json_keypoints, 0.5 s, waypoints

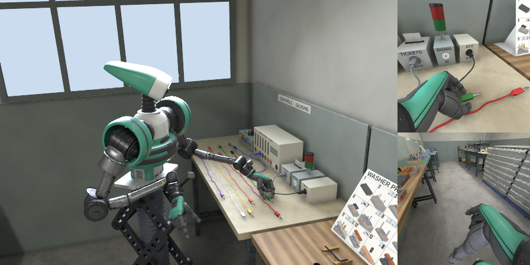R 277 -196 91, 60 0 -80, -1 -100 -1, 72, tips 15 -12 123, 15 106 124, 6 43 74, -10 40 66, -22 39 60. L 491 285 15, 34 -48 -81, -82 -58 0, 14, tips 15 -26 124, 15 -67 126, 6 -44 74, -10 -41 66, -21 -39 60. Base. Camera 753 -1244 850, -36 88 -30, 93 37 -5
{"right": {"points": [205.4, -196.4, 187.3, 277.2, -150.2, 91.4, 276.4, -242.0, 90.5], "thumb": [15.1, -12.3, 123.0], "index": [15.4, 105.5, 123.8], "middle": [6.0, 43.5, 74.3], "ring": [-9.8, 40.2, 66.3], "little": [-21.5, 38.6, 59.9]}, "left": {"points": [450.0, 342.1, 112.2, 476.6, 274.9, 14.9, 504.6, 294.7, 14.9], "thumb": [14.7, -26.0, 124.2], "index": [15.1, -66.8, 125.6], "middle": [6.4, -43.7, 73.9], "ring": [-9.7, -40.6, 65.9], "little": [-21.0, -38.8, 59.9]}, "base": [0.0, 0.0, 0.000]}

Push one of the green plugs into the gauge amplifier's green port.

{"right": {"points": [205.3, -196.4, 187.3, 277.1, -150.3, 91.4, 276.4, -241.8, 90.5], "thumb": [14.9, -12.0, 123.1], "index": [15.6, 105.6, 124.2], "middle": [6.0, 43.5, 74.2], "ring": [-9.8, 40.2, 66.2], "little": [-21.3, 38.6, 59.9]}, "left": {"points": [449.9, 342.1, 112.4, 481.7, 278.9, 14.9, 499.3, 291.3, 15.0], "thumb": [14.8, -33.4, 124.2], "index": [16.3, -55.3, 125.7], "middle": [6.2, -43.0, 73.9], "ring": [-9.8, -40.6, 65.8], "little": [-20.7, -38.7, 59.9]}, "base": [0.0, -0.1, 0.000]}
